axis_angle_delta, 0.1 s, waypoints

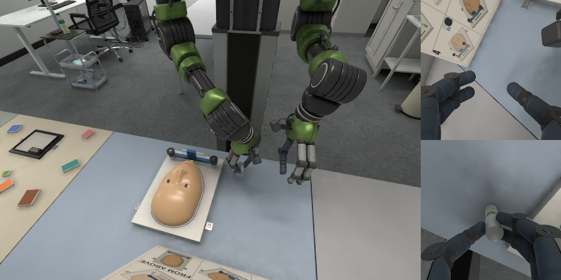R 322 80 867, 2 -5 -100, 63 -77 5, 10, tips 0 -13 145, 12 15 146, -12 13 146. L 405 210 986, 61 -4 -79, -74 -41 -54, 40, tips 0 29 145, 12 -28 147, -12 -28 146. Base. Camera 736 121 1425, -65 -23 -72, -28 96 -5

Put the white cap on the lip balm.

right position: -0.2 -0.1 -1.2; rotation: 0.89 -0.46 0.01 0.3; gripper: 0.0; thumb: 0.0 2.7 -1.5; index: 0.0 -2.3 -1.1; middle: 0.0 -2.4 -1.2
left position: 0.0 0.0 0.0; rotation: 0.56 -0.36 -0.74 0.4; gripper: 4.0; index: 0.0 0.0 0.0; middle: 0.0 0.0 0.0
base: 0.0 0.0 0.0
